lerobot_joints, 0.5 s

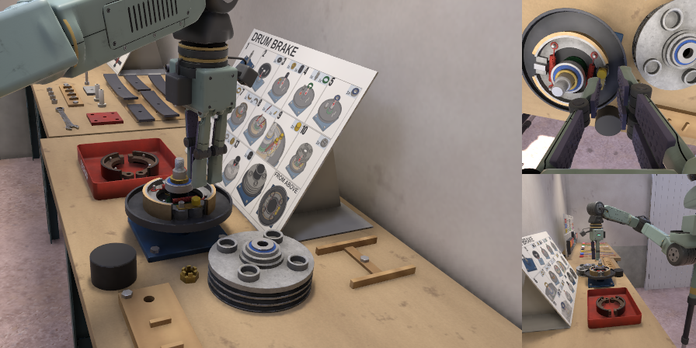R joints 58 109 -71 109 -66 101 21, 655 4 129, 0 0 -100, 58 -81 0, 19. Torso joints 567. Base. Camera 672 -670 410, 9 92 -39, 100 -7 7
{"j1.pos": 58.2, "j2.pos": 108.6, "j3.pos": -70.8, "j4.pos": 108.7, "j5.pos": -65.8, "j6.pos": 100.9, "j7.pos": 20.5, "grip.pos": 16, "t1.pos": 567.3, "forward.pos": 0.0, "left.pos": 0.0, "turn_left.pos": 0.0}

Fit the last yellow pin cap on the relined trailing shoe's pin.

{"j1.pos": 52.5, "j2.pos": 114.3, "j3.pos": -67.1, "j4.pos": 114.5, "j5.pos": -58.0, "j6.pos": 98.9, "j7.pos": 42.6, "grip.pos": 16, "t1.pos": 566.1, "forward.pos": -0.1, "left.pos": 0.0, "turn_left.pos": 0.0}
